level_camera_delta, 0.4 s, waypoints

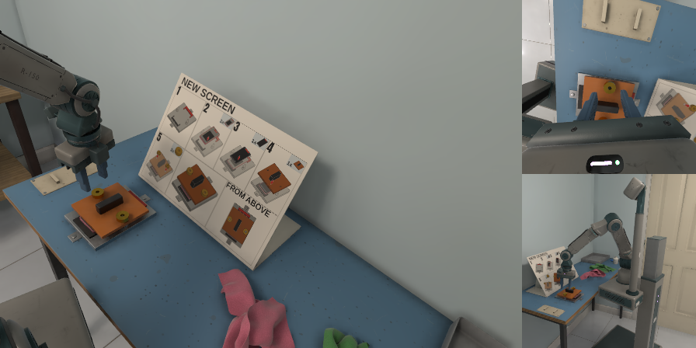R -298 581 604, -1 100 6, 43 -5 90, 42. Camera 673, 10 64 76, 99 -15 0

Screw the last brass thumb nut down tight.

R505427464528500504500
